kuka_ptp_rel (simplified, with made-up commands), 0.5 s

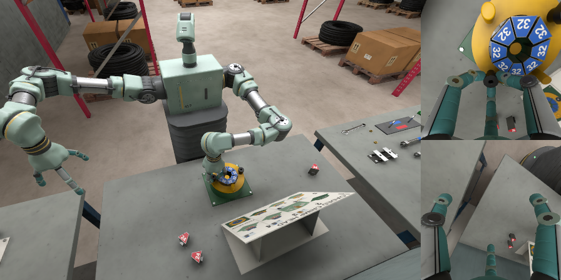R joints -14 112 21 95 -106 114 65, 384 -521 1153, 0 0 -100, 0 100 0, 142, tips 0 -82 147, 71 41 147, -71 41 147. L joints 81 13 -87 107 -136 115 129, 413 -13 950, 0 1 -100, 29 96 0, 22, tips 0 19 146, 16 -10 146, -16 -8 146. Torso joints 405. Base. Camera 860 -168 1702, -65 21 -73, 30 95 0

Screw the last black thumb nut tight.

L: PTP_REL {A1 6.58, A2 -0.47, A3 -7.92, A4 0.19, A5 9.12, A6 -10.75, A7 -49.90}
L: GRIP(7.1)
L: SET_index({index_x 1.2, index_y 0.0, index_z 0.7})
L: SET_middle({middle_x 0.2, middle_y -0.9, middle_z 0.0})
